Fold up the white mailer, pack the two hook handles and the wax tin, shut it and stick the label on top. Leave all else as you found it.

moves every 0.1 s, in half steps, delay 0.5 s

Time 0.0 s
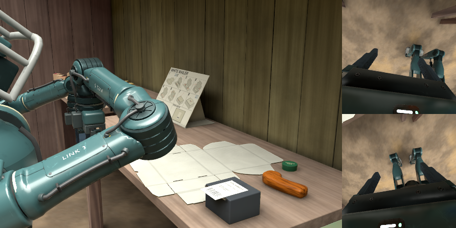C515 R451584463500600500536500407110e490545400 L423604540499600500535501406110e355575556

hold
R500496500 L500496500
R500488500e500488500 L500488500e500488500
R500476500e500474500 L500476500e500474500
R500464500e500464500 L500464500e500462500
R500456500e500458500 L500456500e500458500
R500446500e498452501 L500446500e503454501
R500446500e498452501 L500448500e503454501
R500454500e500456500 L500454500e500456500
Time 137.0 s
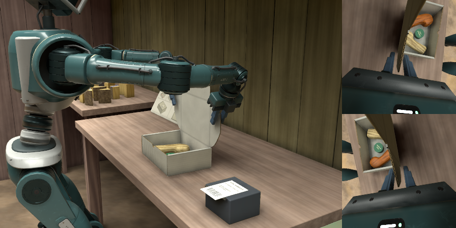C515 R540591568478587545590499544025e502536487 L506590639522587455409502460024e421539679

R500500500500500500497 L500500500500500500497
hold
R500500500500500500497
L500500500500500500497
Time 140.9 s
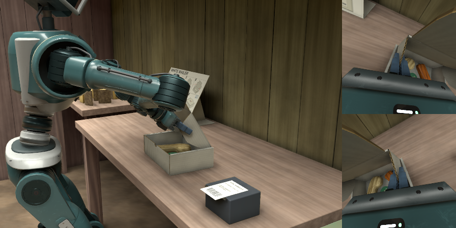C515 R517599569576560527528509404003e500549485 L492599621570559540555490417003e429557668

hold
hold
hold
L500504504499500503511
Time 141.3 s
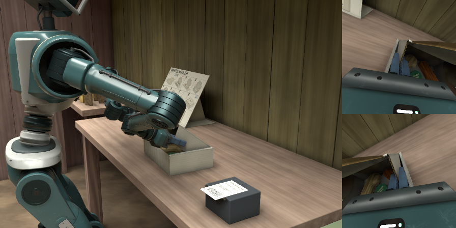C515 R511609566583543535532514406003e497558484 L487609618581543540550486415003e428564666

hold
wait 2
L484500494504510505504
L452498487512528512500
L433494485515540517504e470464539
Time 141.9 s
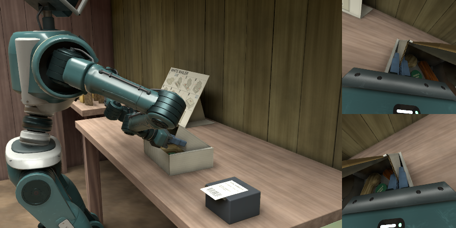C515 R511609566583543535532514406003e497557484 L487609618581543540550486415006e427563667

L436492490515548517500e459444550
L451486503511552519506e438424560
L467478520508556521500e388416572
L479474530504560522506e348418567
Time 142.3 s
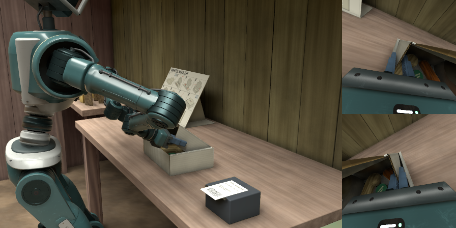C515 R512609566583544535532514406002e497557484 L486609618581544539549486414017e427563668

L483470534504562522500e341420548
L482470528503558521506e374428524
L485474520501546515500
L488480517500538513500
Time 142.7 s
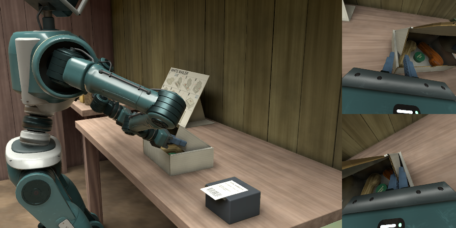C515 R512609566583544535532514406002e497557484 L472607616584552514516501401028e417552678

L490482516501536513506
L502474514507530514500
L516464510515526517500e541418489
L521460508518524520500e551424482
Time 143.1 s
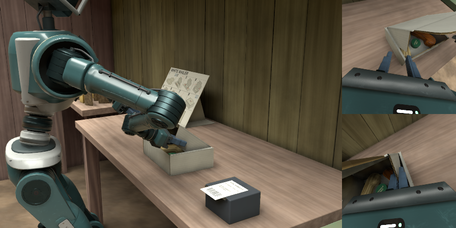C515 R512609566583544535532514406002e497557484 L468601623573565482473503404040e387535689

L523458507521526521505e549436482
L528448509525532526500e555452481
L532440507528536531506e566468480
L536432505530540535500e578476477
